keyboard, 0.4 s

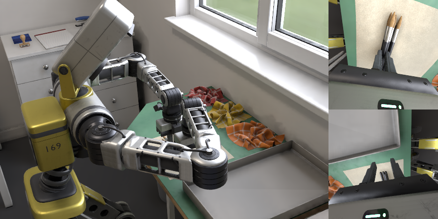R 54 804 1022, 0 100 0, -90 0 -43, 40. L -8 847 1177, 0 100 0, 91 0 42, 10. Base. Camera 875, -3 50 86, 100 5 0

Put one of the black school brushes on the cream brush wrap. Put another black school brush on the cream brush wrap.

L> f3 x3
